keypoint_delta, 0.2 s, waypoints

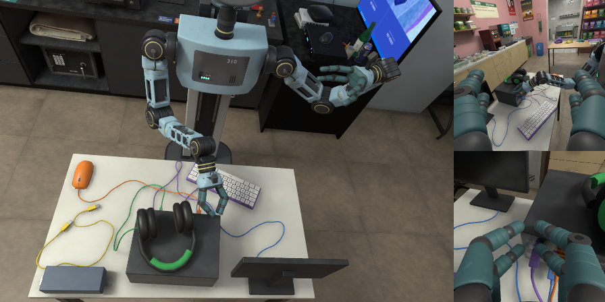R 118 941 396, 27 51 -82, -95 1 -31, 12, tips 18 -14 131, 19 14 131, -19 15 132, -19 -14 131. L 445 601 697, -91 7 -42, -40 14 90, 112, tips 19 66 131, 19 -66 131, -19 -66 131, -19 66 131. Base. Camera 1084, 14 82 56, 99 -17 0

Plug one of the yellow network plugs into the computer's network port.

R500501497497499499505499501t500500500i500499500m500503501r500500500 L500500499 B500500500
